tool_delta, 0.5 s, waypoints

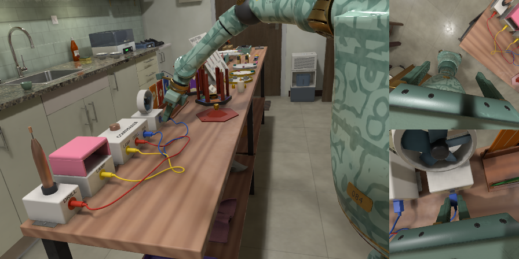R -142 364 1052, -45 88 12, 25 0 97, 17. L -15 -33 370, 0 100 0, -14 0 99, 110. Base. Camera 406, -3 37 93, 100 9 0

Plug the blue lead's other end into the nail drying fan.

R515501507499505501492 L505503502500500500500 B500500501
